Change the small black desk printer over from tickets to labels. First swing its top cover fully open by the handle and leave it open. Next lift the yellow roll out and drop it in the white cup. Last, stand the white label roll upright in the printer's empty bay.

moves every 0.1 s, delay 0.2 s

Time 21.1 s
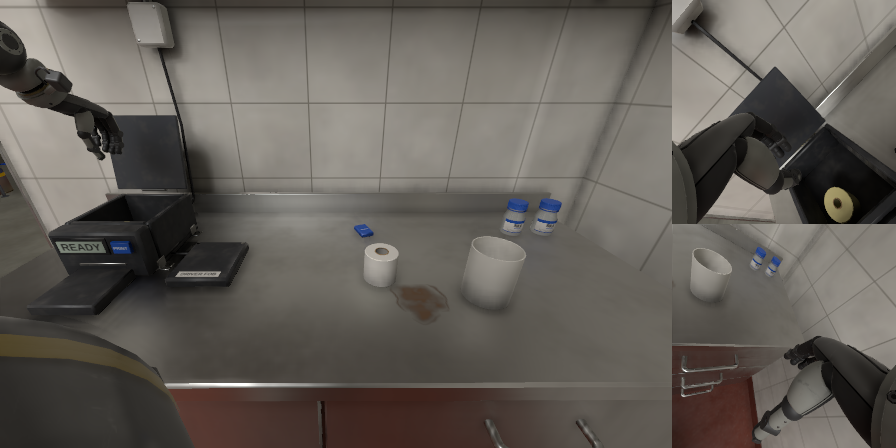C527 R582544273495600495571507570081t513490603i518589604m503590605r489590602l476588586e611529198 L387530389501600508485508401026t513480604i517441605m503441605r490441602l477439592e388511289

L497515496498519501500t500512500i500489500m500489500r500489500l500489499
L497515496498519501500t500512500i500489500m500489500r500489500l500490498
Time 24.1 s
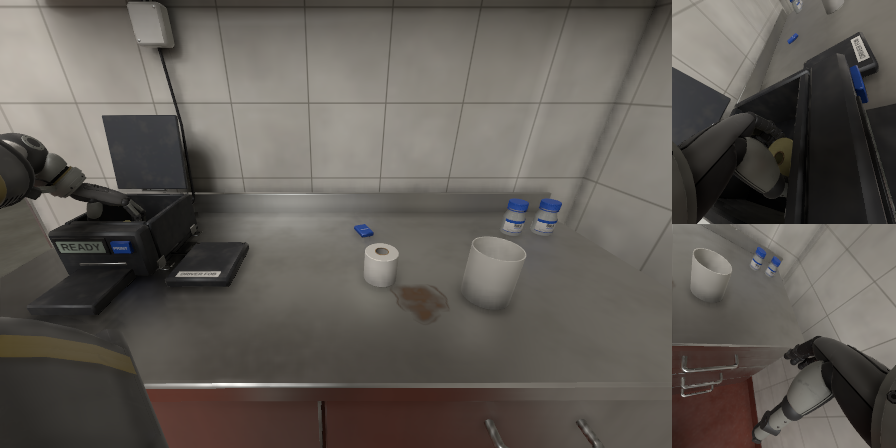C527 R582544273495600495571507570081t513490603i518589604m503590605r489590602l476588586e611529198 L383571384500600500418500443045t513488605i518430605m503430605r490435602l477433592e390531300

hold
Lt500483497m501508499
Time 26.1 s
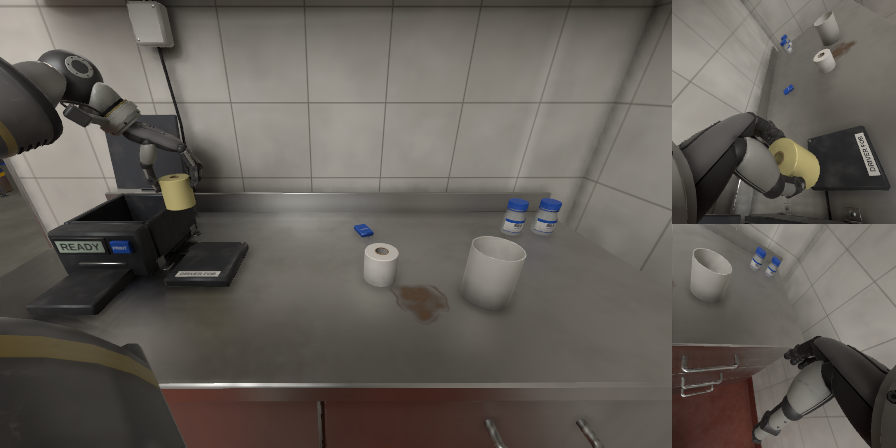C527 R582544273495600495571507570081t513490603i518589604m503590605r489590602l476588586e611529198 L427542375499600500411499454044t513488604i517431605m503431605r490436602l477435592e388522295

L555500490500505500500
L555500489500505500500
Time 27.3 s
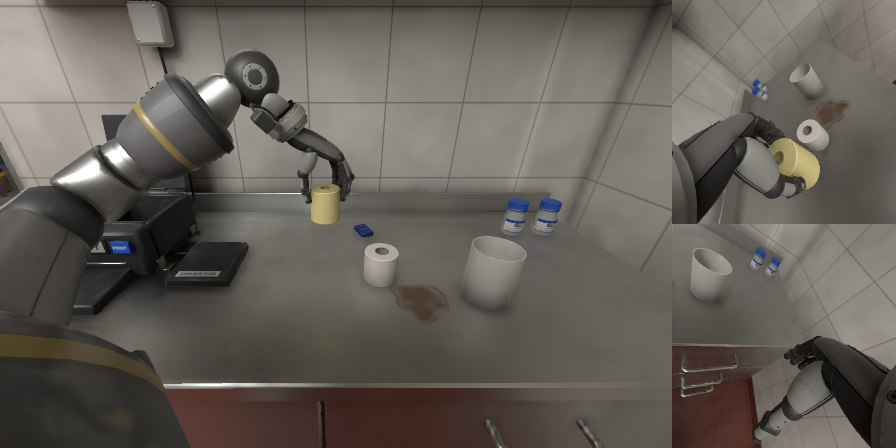C527 R582544272495600495571507570081t513490603i518589604m503590605r489590602l476588586e611529198 L498542361500600500403500477044t513488604i517431605m503431605r490436602l477435592e416539327

L555500489500505499500t499482497
L555500489500505499500
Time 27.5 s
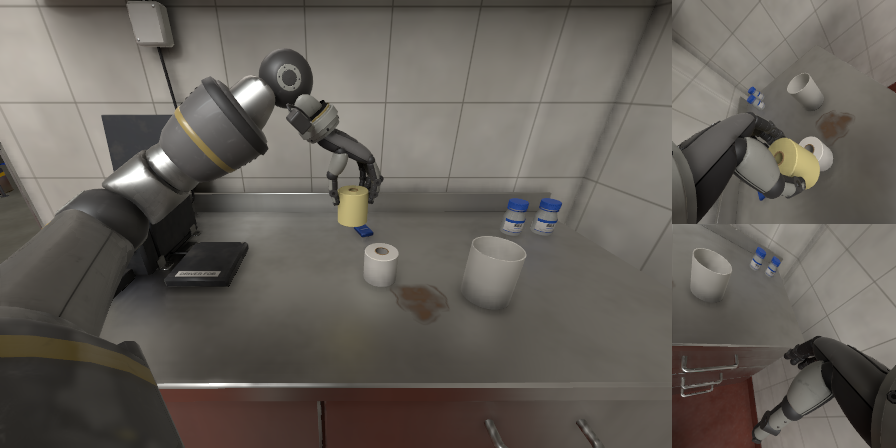C527 R582544273495600495571507570081t513490603i518589604m503590605r489590602l476588586e611529198 L510542358500600500402500481044t513488604i517431605m503431605r490436602l477435592e427542332

L555500489501505500500r500503499
L555501489501506500500e549498506
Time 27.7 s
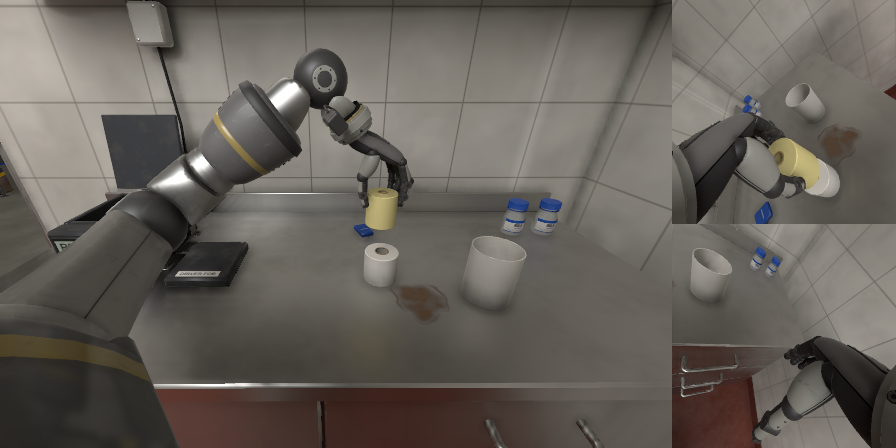C527 R582544272495600495571507570081t513490603i518589604m503590605r489590602l476588586e611529198 L522542356500600500401500484044t513488604i517431605m503431605r490436602l477435592e438544336

L554500489500506500500
L554500490500505500500
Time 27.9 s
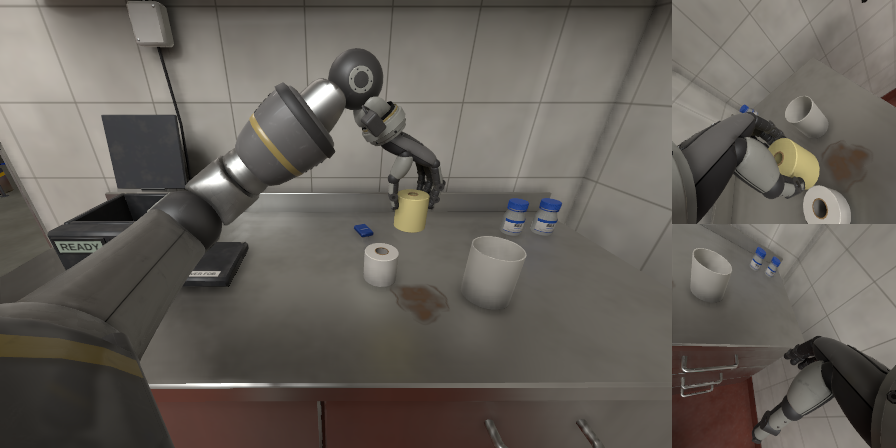C527 R582544272495600495571507570081t513490603i518589604m503590605r489590602l476588586e611529198 L534542353500600500401500488044t512488604i517432605m503431605r490436602l477435592e450544338

L554501490500505500500
L552501490500505499500
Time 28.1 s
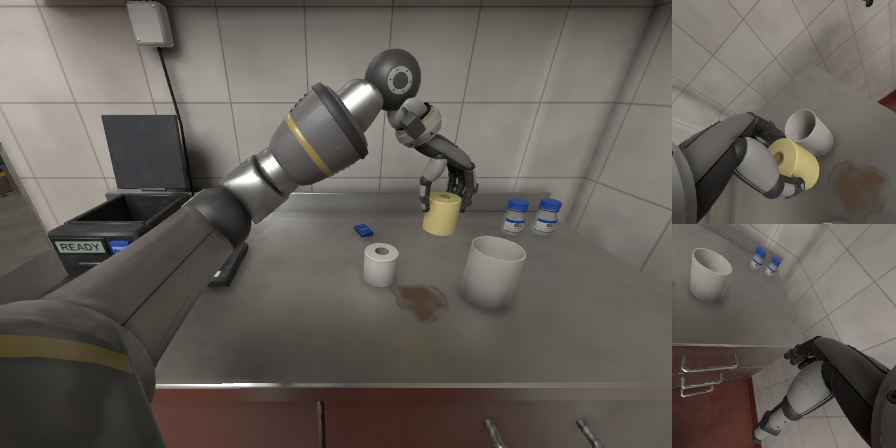C527 R582544273495600495571507570081t513490603i518589604m503590605r489590602l476588586e611529198 L546542351500600500400500493044t512488604i517432605m503431605r489437602l477435592e460543339

L535500493
L514499497
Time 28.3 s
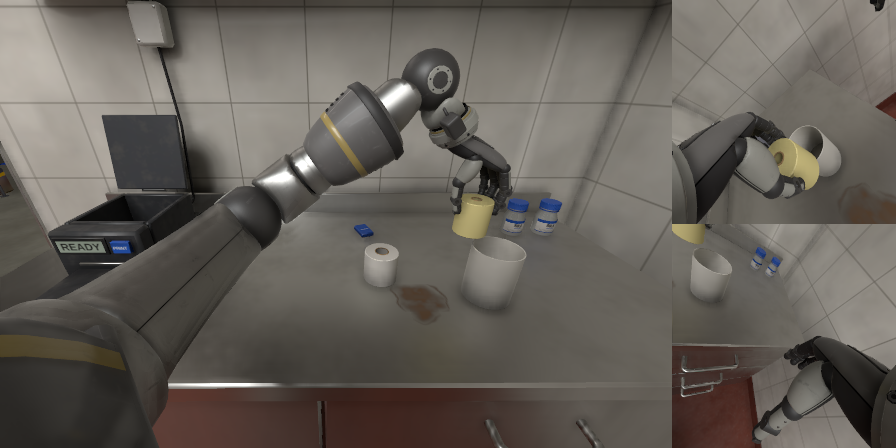C527 R582544273495600495571507570081t513490603i518589604m503590605r489590602l476588586e611529198 L558543349499600500400499496044t512488604i517432605m503431605r489437602l477435592e471542338

hold
hold
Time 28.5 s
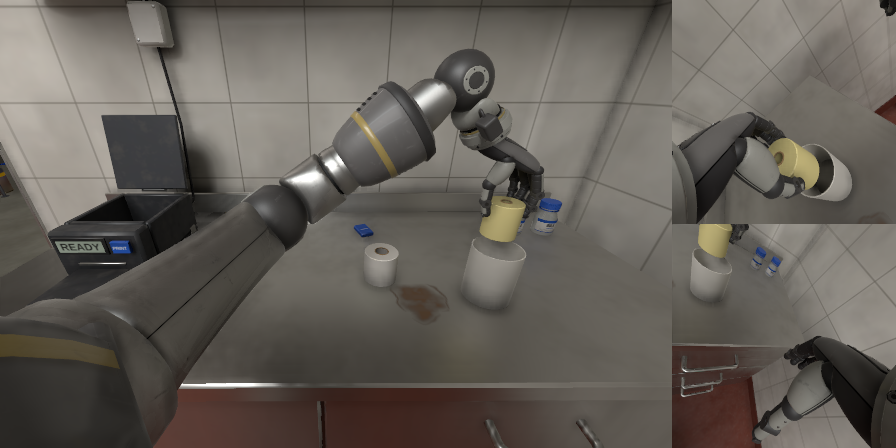C527 R582544273495600495571507570081t513490603i518589604m503590605r489590602l476588586e610529198 L566543347500600500400500499044t512488604i517432605m503431605r489437602l477435592e479542337

L500514499
L500526499
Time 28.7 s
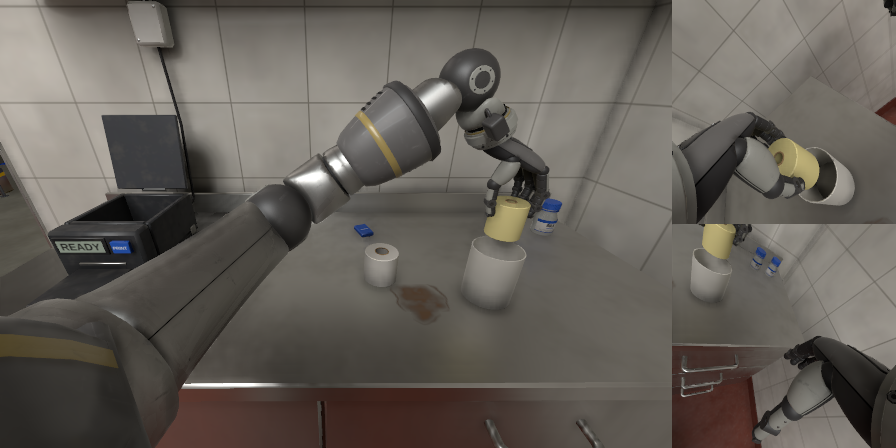C527 R582544273495600495571507570081t513490603i518589604m503590605r489590602l476588586e611529198 L567543347500600500400500499044t512488604i517432605m503431605r489437602l477435592e480541336

L499531500
L500527499t501481497i500510499r500501500
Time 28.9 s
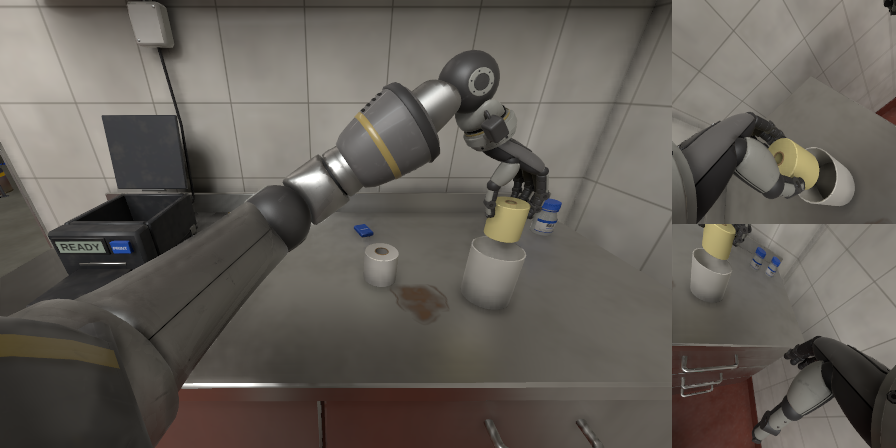C527 R582544273495600495571507570081t513490603i518589604m503590605r489590602l476588586e611529198 L567545347501600500400501499044t512488604i517432605m503431605r489437602l477435592e479543337

L500516498
L500505499
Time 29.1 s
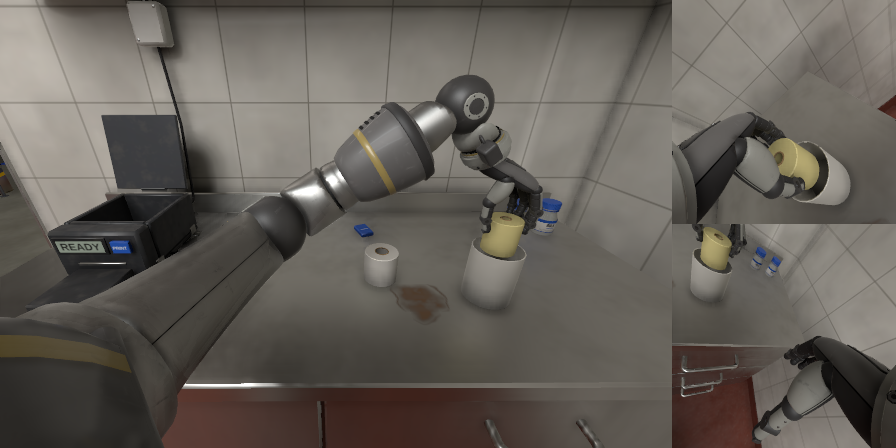C527 R582544273495600495571507570081t513490603i518589604m503590605r489590602l476588586e611529198 L567551347500600500400500499044t512488604i517432605m503431605r489437602l477435592e477547336

hold
hold
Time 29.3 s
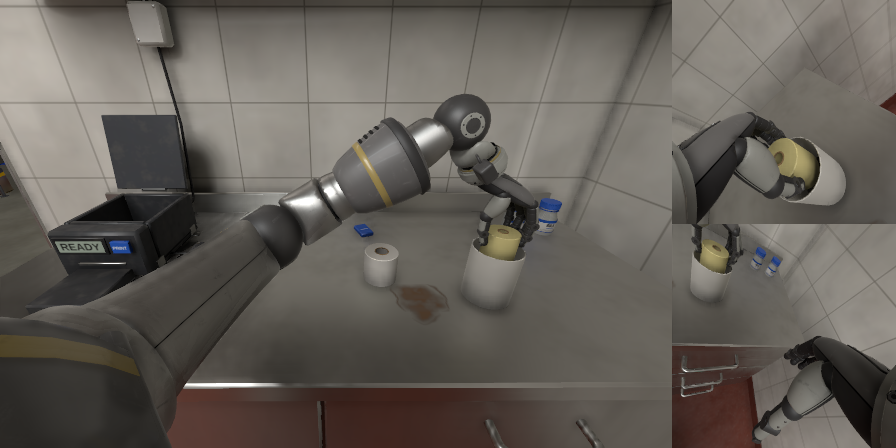C527 R582544273495600495571507570081t513490603i518589604m503590605r489590602l476588586e611529198 L567556346500600500400500499044t512488604i518432605m503431605r489436602l477435592e476549336

L500499501t501486498i499508499m500505499
L500498501t500495500i500503500m500502500r500501500
Lt500501500i500499500m500499500r500499500
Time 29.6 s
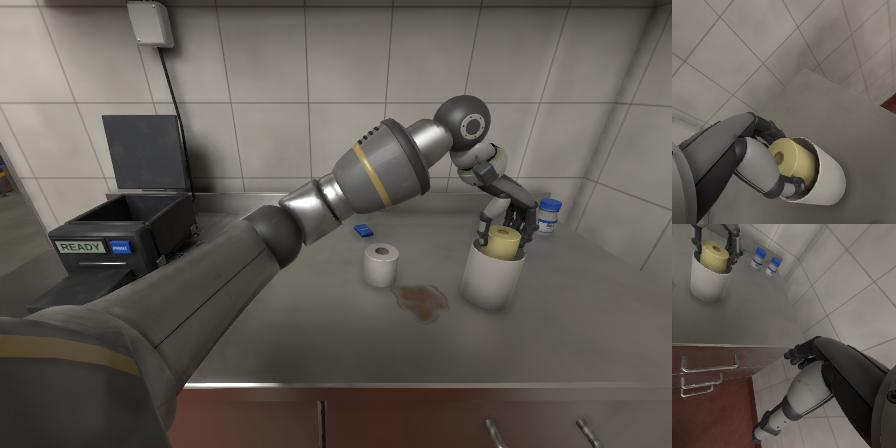C527 R582544273495600495571507570081t513490603i518589604m503590605r489590602l476588586e611529198 L567556346500600500400500499044t512488604i518432605m503431605r489436602l477435592e476549336

L500498499l500499500
Li500499500m500499500r500498500l500498500
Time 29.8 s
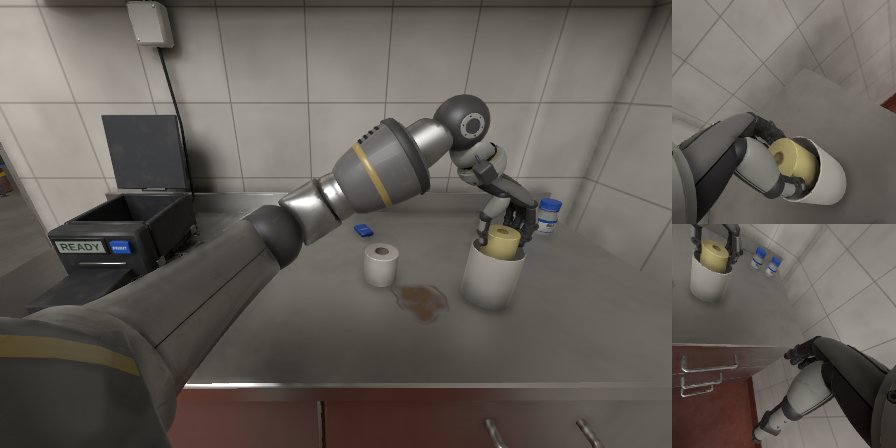C527 R582544273495600495571507570081t513490603i518589604m503590605r489590602l476588586e611529198 L567555347500600500400500499045t513489605i518431605m503431605r489437602l477435592e476549336

L498496500t500501500i500499500m500499500r500498500e498494501
L491489503500497500500t500503500i500497500m500497500r500496500l500496500
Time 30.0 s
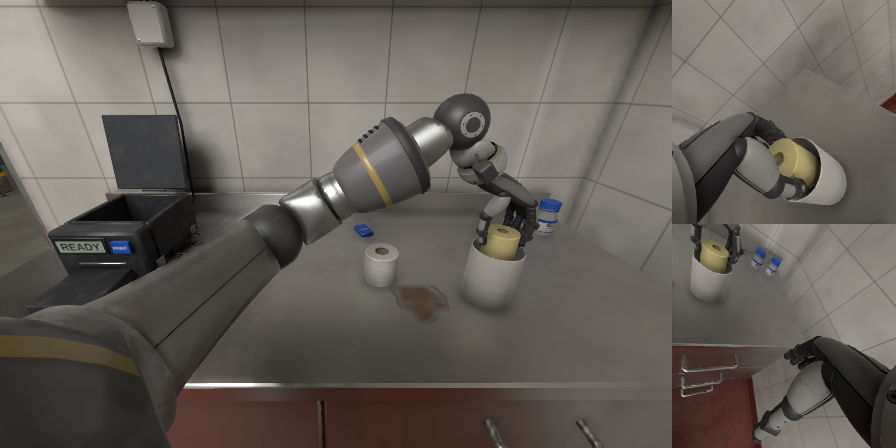C527 R582544273495600495571507570081t513490603i518589604m503590605r489590602l476588586e611529198 L567555346500600500400500499048t513490605i518430605m503429605r489436602l477435592e476549336

L481482506500494499500t500507500i500494500m500494500r500490500l500491500
L468487510501490498500t500509500i500491500m500491500r500487500l500490499
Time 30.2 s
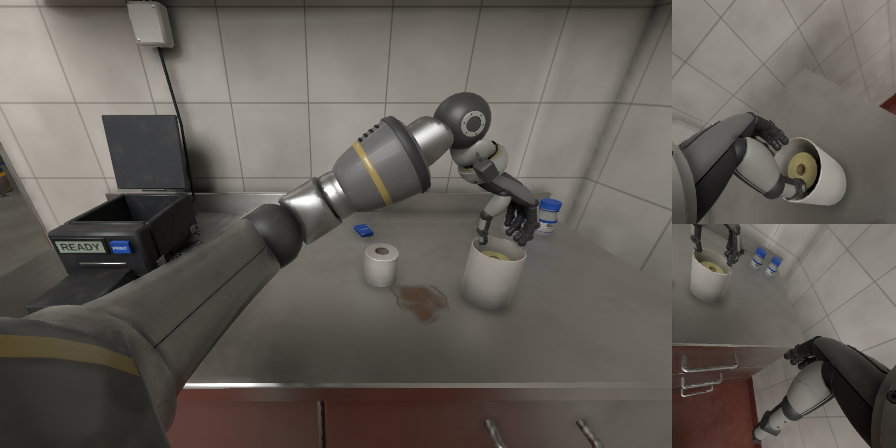C527 R582544273495600495571507570081t513490603i518589604m503590605r489590602l476588586e611529198 L567555346500600500400500499048t513490605i518430605m503429605r489435602l477433592e476548337

L458495513501486498500t500511500i500489500m500489500r500487500l500490497
L453500514500485498500t500511500i500490500m500489500r500488500l499490496
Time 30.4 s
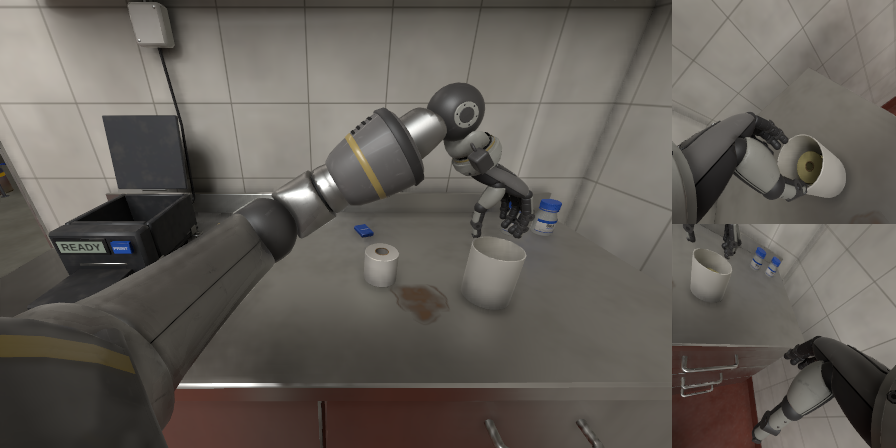C527 R582544273495600495571507570081t513490603i518589604m503590605r489590602l476588586e611529198 L563551348501600500400501494053t513493605i518427606m503426605r489431602l477429592e473546337

L453500515500485498500t500509499m500491500r500490500l499491496
L454501515501484498500i500496499m500496500
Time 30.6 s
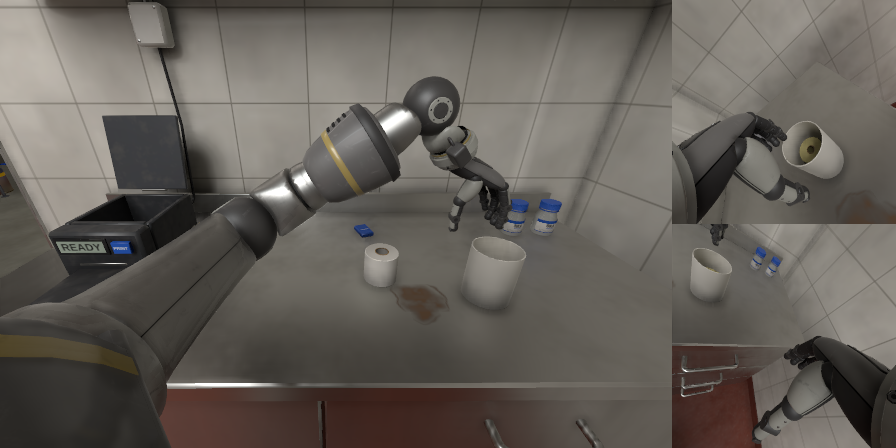C527 R582544273495600495571507570081t513490603i518589604m503590605r489590602l476588586e611529198 L554550351503600501401503484067t512500605i518420606m503420606r489422602l477422591e464547338

L454502514501484498500
L456508513500486498500
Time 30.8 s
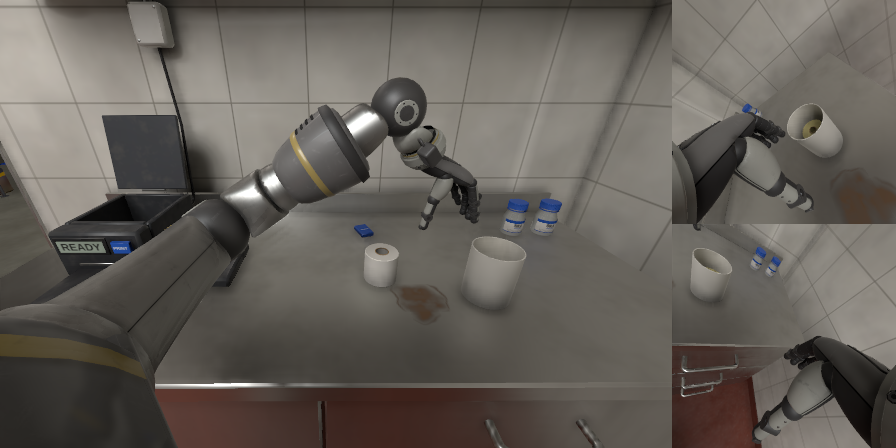C527 R582544273495600495571507570081t513490603i518589604m503590605r489590602l476588586e611529198 L544550354504600502404504473080t512507604i518414605m503413606r489414603l477417588e454548338

L461514512500488498500e453496488
L473521508501491499500
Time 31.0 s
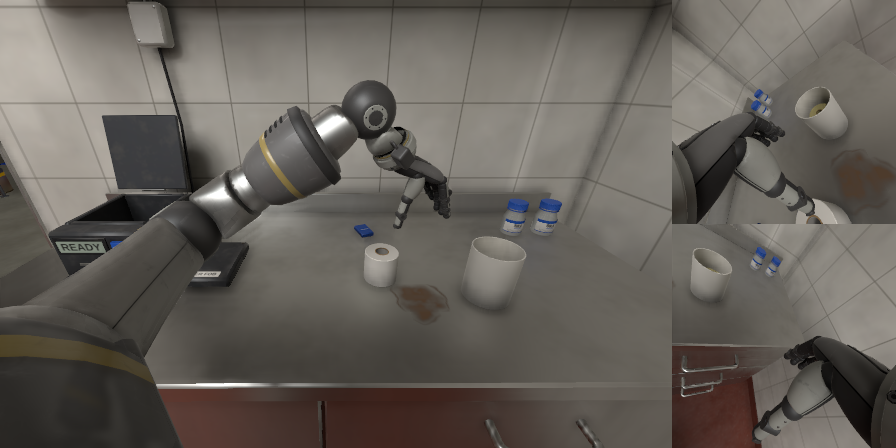C527 R582544273495600495571507570081t513490603i518589604m503590605r489590602l476588586e611529198 L534550357506600503408506462080t512508604i518414605m503412606r489412602l476414587e444548337

L485524505500495499500
L494516502500498500500
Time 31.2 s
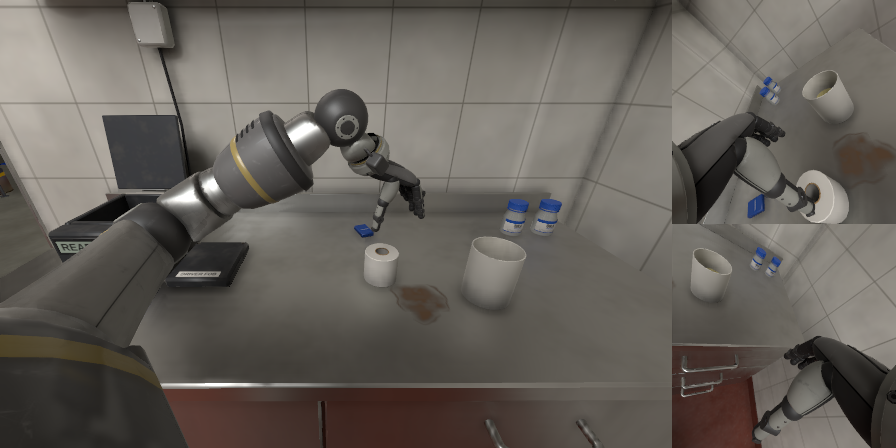C527 R582544273495600495571507570081t513490603i518589604m503590605r489590602l476588586e611529198 L526553360507600504412508453080t512508604i518415605m503412606r489412602l476413587e433547334

hold
L500500500500500500500
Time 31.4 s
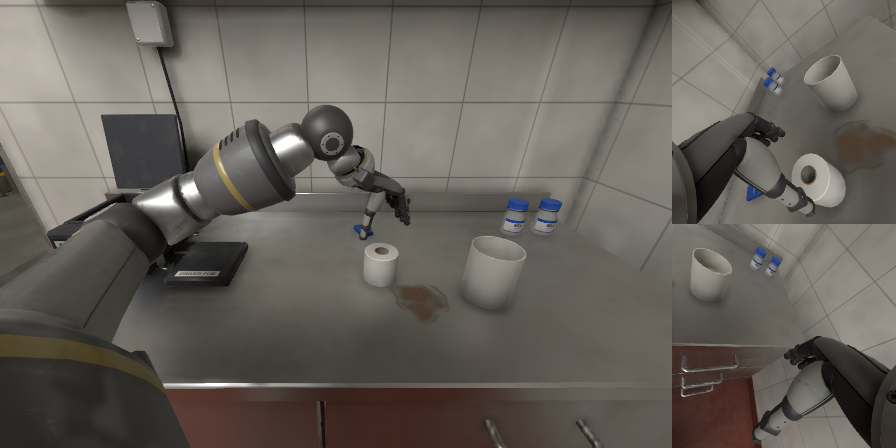C527 R582544272495600495571507570081t513490603i518589604m503590605r489590602l476588586e611529198 L522558361508600504414509450080t512509604i518415605m503412606r489412602l476413587e428547332

hold
L500502500
